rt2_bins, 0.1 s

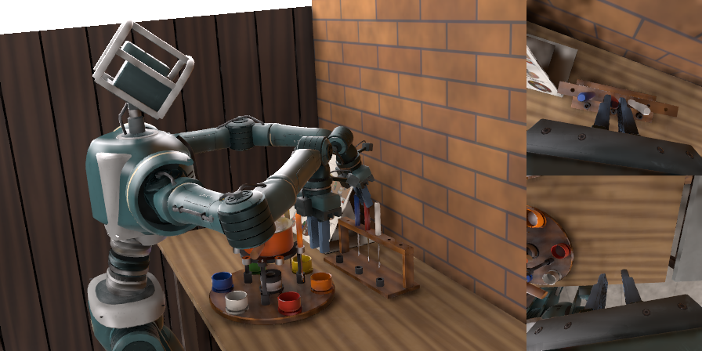R 339 -333 273, -1 -1 -100, 19 -98 1, 26. L 653 38 212, 37 5 -93, 12 -99 0, 14. Base. Camera -188 -1543 803, 31 91 -27, 94 -34 -8

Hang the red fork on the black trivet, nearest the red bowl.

0 128 128 128 128 128 128 196 128 128 135 128 128 128 255 128 128 128
